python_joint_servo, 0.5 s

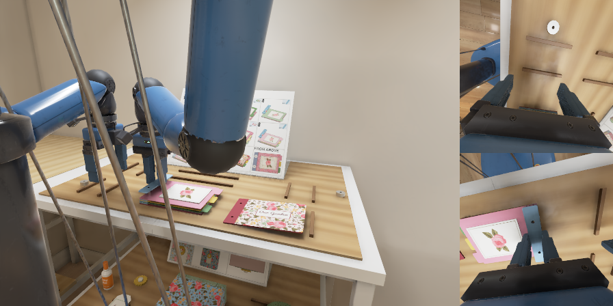R joints -50 7 99 0 -106 51, 335 88 52, 1 0 -100, 1 100 0, 25. L joints 0 -19 128 0 -109 -90, 309 216 68, 0 0 -100, 100 -1 0, 90. Torso joints 714. Base. Camera -222 -291 316, 92 29 -28, 30 -95 1
right.servo_j([-0.873, 0.122, 1.731, -0.006, -1.852, 0.884])
right.gripper.move(0.025)
left.servo_j([-0.004, -0.332, 2.236, -0.001, -1.906, -1.578])
left.gripper.move(0.090)
torso.move(0.714)
base.move(0.000, 0.000, 0.000)

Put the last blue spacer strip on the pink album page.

right.servo_j([-0.873, 0.120, 1.713, -0.003, -1.830, 0.884])
right.gripper.move(0.000)
